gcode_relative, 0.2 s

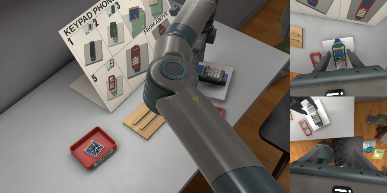R 521 -294 1041, 0 0 -100, 0 -100 0, 128. L 697 -85 859, 0 0 -100, 54 -84 0, 70. Camera 155 477 1673, 52 -34 -78, -59 -80 -5

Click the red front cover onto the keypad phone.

T1 G91 G1 X-0.1 Y-0.2 Z0.0
T2 G91 G1 X0.0 Y-0.3 Z0.0
